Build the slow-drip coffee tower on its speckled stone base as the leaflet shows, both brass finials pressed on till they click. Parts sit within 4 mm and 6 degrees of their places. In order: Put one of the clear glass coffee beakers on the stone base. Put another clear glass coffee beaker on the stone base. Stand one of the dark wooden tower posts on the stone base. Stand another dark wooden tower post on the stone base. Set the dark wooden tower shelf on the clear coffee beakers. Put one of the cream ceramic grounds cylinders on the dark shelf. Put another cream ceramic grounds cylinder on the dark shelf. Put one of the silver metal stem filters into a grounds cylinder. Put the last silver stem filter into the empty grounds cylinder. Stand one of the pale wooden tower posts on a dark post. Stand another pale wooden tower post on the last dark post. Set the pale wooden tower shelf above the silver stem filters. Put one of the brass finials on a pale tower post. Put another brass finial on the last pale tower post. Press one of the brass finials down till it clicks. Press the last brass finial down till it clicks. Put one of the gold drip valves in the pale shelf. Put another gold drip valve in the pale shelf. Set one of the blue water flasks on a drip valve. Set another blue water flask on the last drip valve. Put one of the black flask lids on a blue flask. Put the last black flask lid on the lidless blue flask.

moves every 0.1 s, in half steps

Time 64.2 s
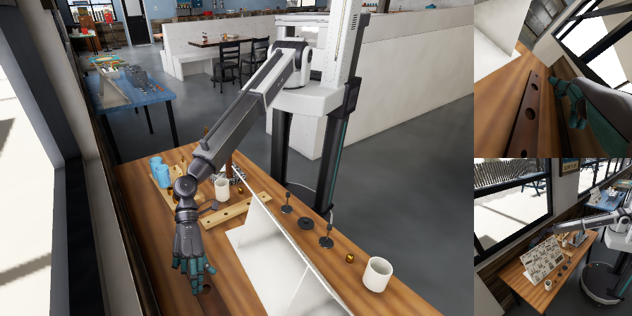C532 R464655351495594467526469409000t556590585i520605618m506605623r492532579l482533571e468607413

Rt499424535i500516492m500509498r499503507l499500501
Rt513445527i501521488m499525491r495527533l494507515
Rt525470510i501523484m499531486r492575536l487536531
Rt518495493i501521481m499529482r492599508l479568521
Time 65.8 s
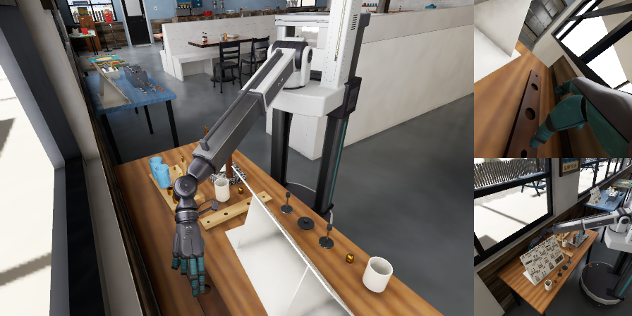C532 R464655351495594467526469409093t519494624i523608617m506609622r491534585l481533574e468607413

Rt494495498m500494501r501497492l503499494
R499506502t497497498l501500498
R499518502500498500500t497498498r500498495
R497522501
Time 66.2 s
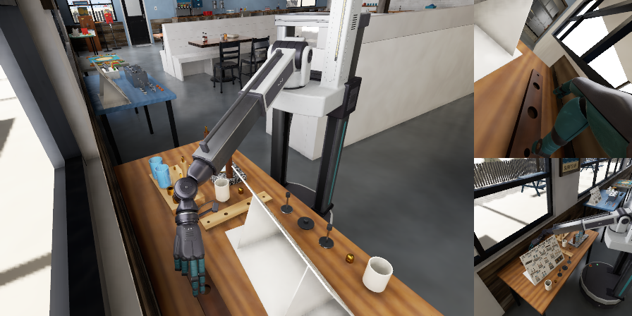C532 R465657351495594467527469409093t515491622i523604619m506605623r491532579l482533571e468609413

R497520501t500499500
R498514499
R500506500
hold
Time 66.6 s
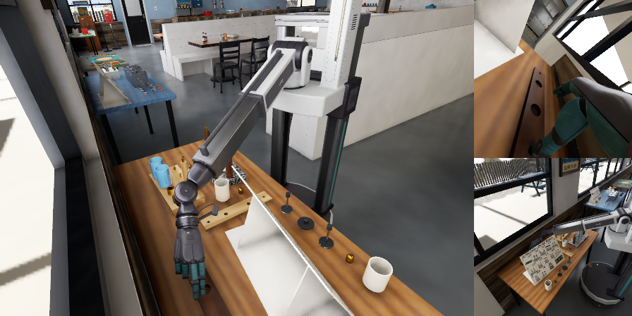C532 R464660351495594467527469409093t515489622i523604619m506605623r491531579l482533571e468612412

hold
R497500501
R498510499
R498518499500502500500
R498516499
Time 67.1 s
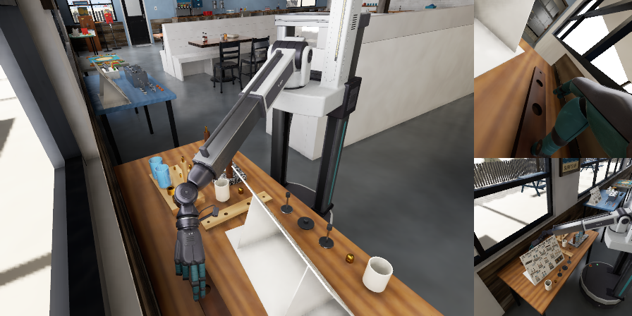C532 R465661351495594467527469409093t515489622i523604619m506605623r491531579l482533571e468613412

R495514502
R476514504
R456514508t502500500
R444516515
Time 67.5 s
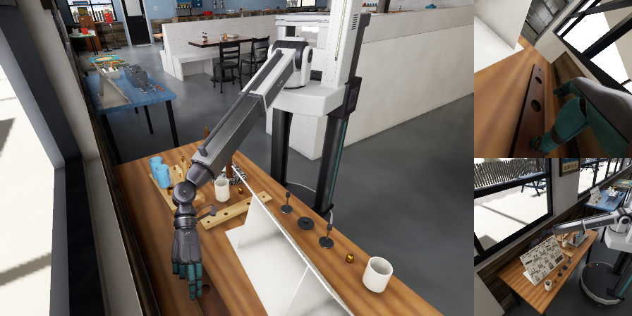C532 R461661352494595469526471408093t520495623i523604619m506605623r491531579l482533571e465612412

R441516520496498500500t495494499
R441516525t492491498
R446514529t491487497
R448514535t490484497
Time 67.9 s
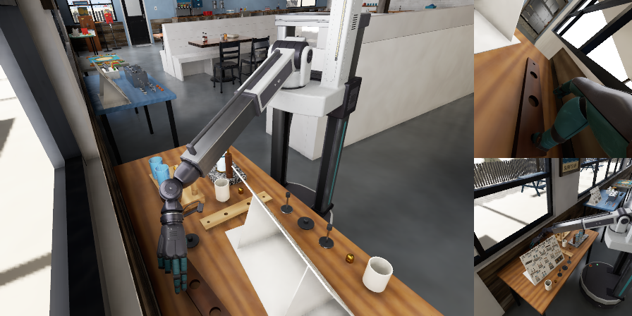C532 R450661357494595468526471408089t518501623i523604619m506605623r491531579l482533571e456613417

R451514536t493482496
R452512539t495481496
R453512542t498481495
R456512545t501483495
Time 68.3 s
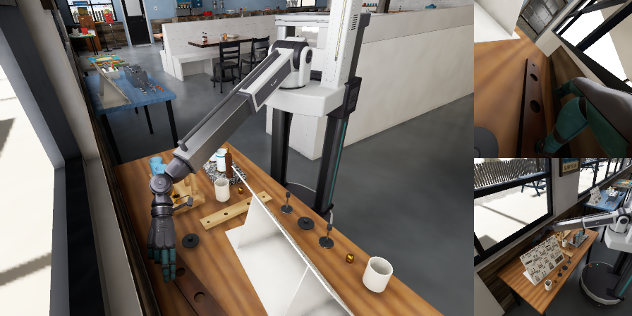C532 R443661364494594468526470408093t509494623i523604619m506605623r491531579l482533571e448613424

R458512544t504485495
R460510545t506486496
R461510548t507489497
R463510549t508491497
